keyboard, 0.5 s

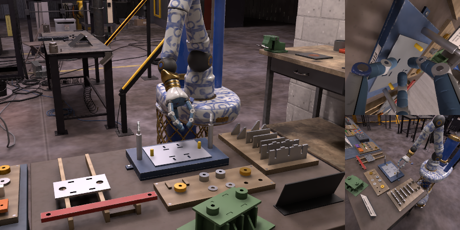R 39 478 1253, 23 74 -63, 25 -67 -70, 22, tips 0 -19 146, 16 9 147, -16 9 146. Base. Camera 1388, 0 33 94, 100 0 0

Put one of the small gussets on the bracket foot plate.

> d89 r7 w19 i14 j6
